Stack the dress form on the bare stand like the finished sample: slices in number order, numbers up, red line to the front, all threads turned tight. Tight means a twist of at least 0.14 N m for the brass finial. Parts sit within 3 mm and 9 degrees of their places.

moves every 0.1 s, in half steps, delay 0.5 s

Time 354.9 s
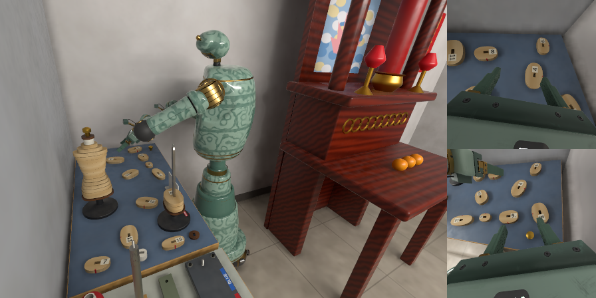C525 R391638592448565444427500568062e486621645 L364648537429569486480500598084e423593478

hold
hold
hold
L473514498500496500500
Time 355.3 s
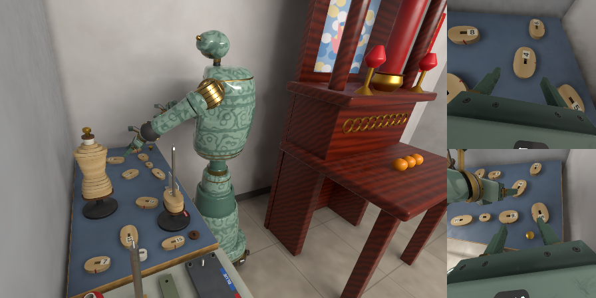C525 R391638592448565444427500568062e486621646 L364658547429569487482500598084e424598489

L444532497500492500500
L431544493501490498500
L433546493502492500500
L449534493500496500500
L468524493500498500500
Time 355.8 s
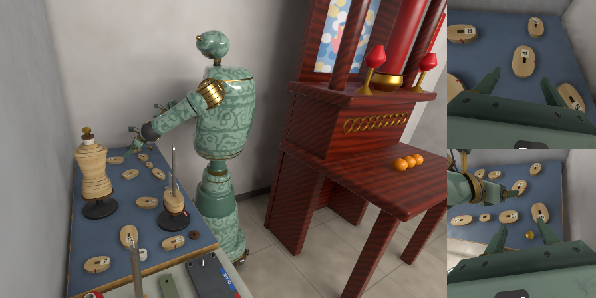C525 R391638592448564444427500568062e486621646 L364659547429569487482500598084e424598491

hold
L498502499
L500500500
L500500500500500500478
